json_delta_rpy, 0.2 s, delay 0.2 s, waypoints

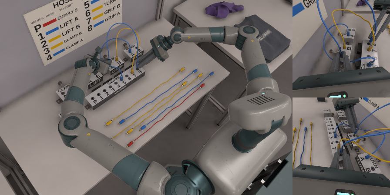R 694 -159 926, 28 69 -67, 93 -37 0, 13. L 813 -36 927, 28 -69 -67, -93 -37 0, 13. Base. Camera 91 460 2038, 33 -39 -86, -66 -74 9

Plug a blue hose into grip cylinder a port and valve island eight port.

{"right": {"position": {"x": -0.3, "y": 0.3, "z": -9.3}, "rotation": {"roll": -1.0, "pitch": 0.5, "yaw": 0.0}, "grip": 0.00}, "left": {"position": {"x": -0.1, "y": 0.5, "z": -9.4}, "rotation": {"roll": 0.5, "pitch": 0.6, "yaw": 0.2}, "grip": 0.00}, "base": {"forward": 0.1, "left": -0.1, "turn_left": -0.1}}
